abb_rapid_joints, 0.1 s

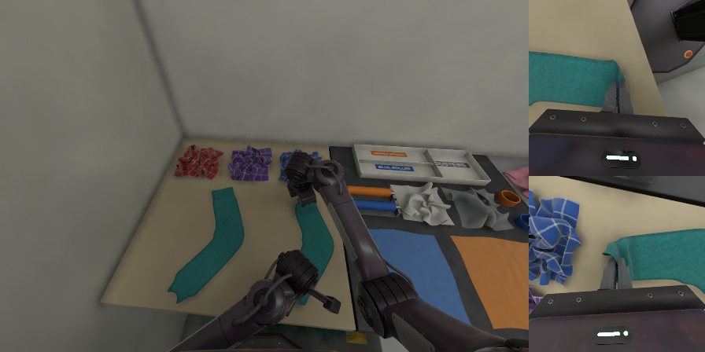R joints 27 2 -16 78 -49 -99 -40, 570 -139 848, 19 -23 -95, -96 -24 -14, 3. L joints 0 5 -59 108 10 -101 103, 279 -69 814, 3 -3 -100, -80 60 -4, 3. Torso joints 758. Base. Head 0 49. Camera 132 -1 1466, 66 0 -75, 0 -100 0
T_ROB_R: MoveAbsJ [26.7,2.4,-16.2,78.4,-49.3,-98.7,-40.1], vmax, fine, tool0;
T_ROB_R: g_MoveTo 3.4;
T_ROB_L: MoveAbsJ [0.1,5.3,-59.1,108.2,10.0,-101.3,102.8], vmax, fine, tool0;
T_ROB_L: g_MoveTo 2.6;
Set_torso [757.6];
Set_base [0.0,0.0,0.0];
Set_head [0.1,48.6];

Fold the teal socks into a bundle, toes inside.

T_ROB_R: MoveAbsJ [26.8,1.4,-14.9,78.2,-49.0,-98.7,-40.2], vmax, fine, tool0;
T_ROB_R: g_MoveTo 4.5;
T_ROB_L: MoveAbsJ [0.7,8.0,-60.3,111.4,10.5,-101.5,104.5], vmax, fine, tool0;
T_ROB_L: g_MoveTo 4.3;
Set_base [0.0,-0.1,0.0];
